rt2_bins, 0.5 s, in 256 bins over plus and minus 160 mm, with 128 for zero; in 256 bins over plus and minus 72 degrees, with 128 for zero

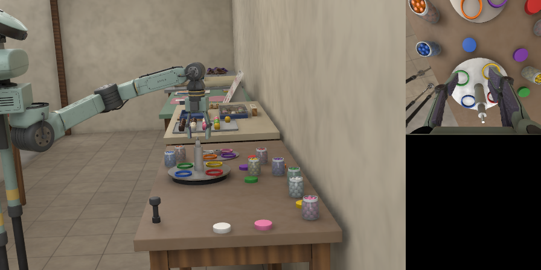R 826 124 145, 0 -1 -100, 91 -42 0, 62. Base. Camera 533 -1812 539, 15 97 -20, 98 -17 -5

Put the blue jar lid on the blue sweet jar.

0 138 174 64 128 128 152 122 128 128 128
